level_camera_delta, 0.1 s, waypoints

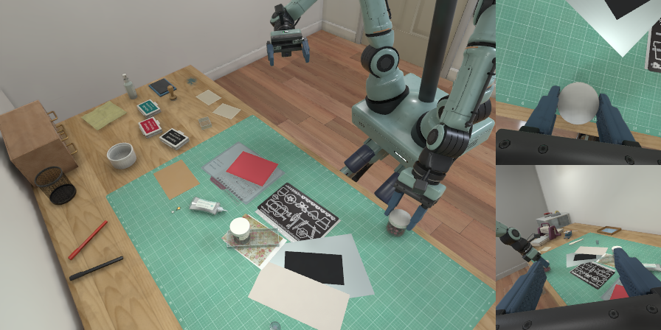R 79 491 894, 2 7 -100, -100 0 -2, 94. L 325 726 471, -32 90 -28, -66 0 75, 51. Camera 1538, -7 72 69, 100 9 0

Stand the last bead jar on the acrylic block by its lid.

R500500500 L432462498500500501492
